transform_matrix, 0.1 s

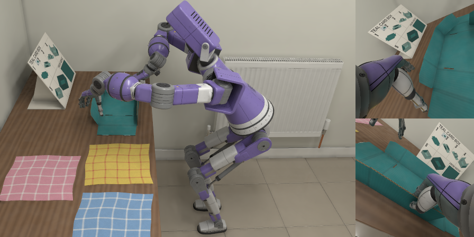R 462 -131 59, 1 0 -100, 100 -3 1, 0, tips 15 36 124, 21 47 124, 3 48 124, -13 49 122. L 671 101 102, 0 0 -100, -68 73 0, 96, tips 16 13 123, 21 -105 125, 4 -106 125, -12 -107 122. Base. Camera 471 1662 1051, -11 -84 -54, -99 9 6
right matrix: 0.034 0.999 0.007 0.462 0.999 -0.034 0.000 -0.131 0.000 0.007 -1.000 0.059; gripper: 0.000; thumb: 0.015 0.036 0.124; index: 0.021 0.047 0.124; middle: 0.003 0.048 0.124; ring: -0.013 0.049 0.122
left matrix: -0.733 -0.680 0.001 0.671 -0.680 0.733 0.000 0.101 -0.001 0.000 -1.000 0.102; gripper: 0.096; thumb: 0.016 0.013 0.123; index: 0.021 -0.105 0.125; middle: 0.004 -0.106 0.125; ring: -0.012 -0.107 0.122
base: 0.000 0.000 0.000

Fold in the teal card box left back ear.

right matrix: 0.036 0.999 0.003 0.461 0.999 -0.036 -0.002 -0.131 -0.002 0.003 -1.000 0.054; thumb: 0.019 0.065 0.110; index: 0.019 0.030 0.115; middle: 0.005 0.041 0.120; ring: -0.012 0.046 0.120
left matrix: -0.735 -0.678 0.001 0.672 -0.678 0.735 0.002 0.100 -0.002 0.000 -1.000 0.079; index: 0.021 -0.106 0.124
